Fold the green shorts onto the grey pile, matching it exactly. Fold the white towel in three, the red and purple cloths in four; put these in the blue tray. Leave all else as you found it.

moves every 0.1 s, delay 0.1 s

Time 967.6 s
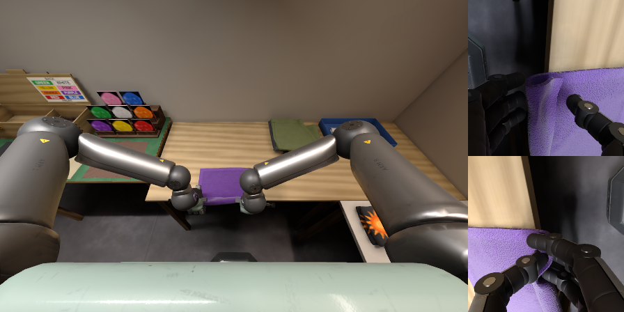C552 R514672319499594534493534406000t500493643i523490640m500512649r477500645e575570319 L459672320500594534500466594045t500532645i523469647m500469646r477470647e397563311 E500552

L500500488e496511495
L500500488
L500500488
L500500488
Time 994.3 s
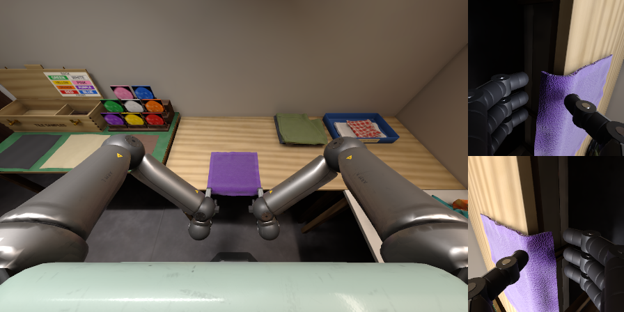C552 R528679329500565576500576435039t500471644i523527646m500527646r477528646e574581316 L470679329500565576500424565040t500530645i523472647m500472647r477472647e425580317 E500552

R499502502t500495500i500505500m500505500r500504500 L499501502t500504500i500496500m500496500r500496500
R500502503t500492500i500508500m500508500r500508500 L499502503t500507500i500493500m500493500r500492500
R501503503t500493500 L499502503t500507500i500493500m500493500
R500502504501499500500i500505500m500505500 L499502503501500500500
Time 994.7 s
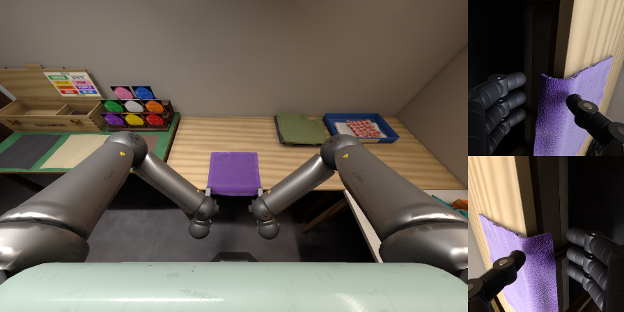C552 R528680331500564576500576436051t500465645i523534646m500534646r477534646e570579317 L470680331500564576500424564050t500534645i523467647m500467647r477467647e428577318 E500552

R500502503 L499502502t500503500
L500501501
Li500499500r500499500
L500499499
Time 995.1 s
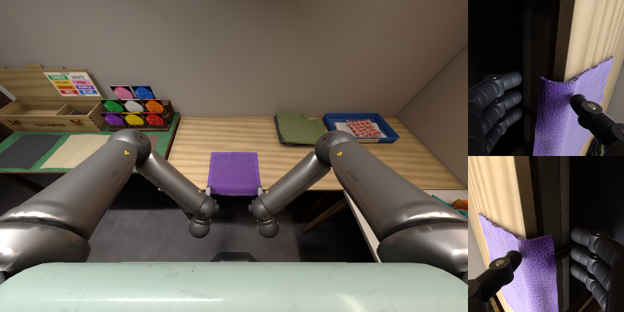C552 R528681332500564577500577436055t500463644i523536646m500536646r477536646e567578318 L469681332500564577500423564055t500537645i523465647m500465647r477465647e430577318 E500552

hold
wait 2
R500499501 L500499500
R500499503 L500499502
R500499504 L500499504
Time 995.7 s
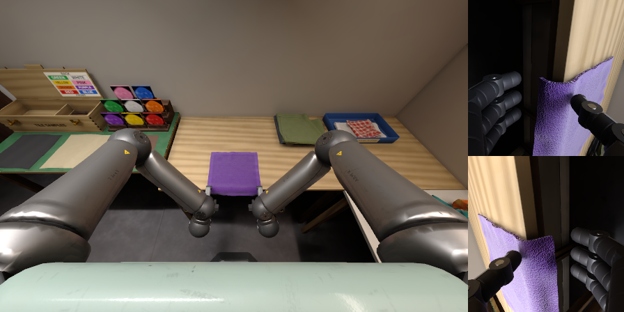C552 R528681333500564577500577436055t500463644i523536646m500536646r477536646e567577319 L469681333500564577500423564055t500537645i523464647m500465647r477464647e431576319 E500552

R500499505 L500499505
R500499505500501500500 L500499505
R500498505 L500499505
R500499504 L501499505
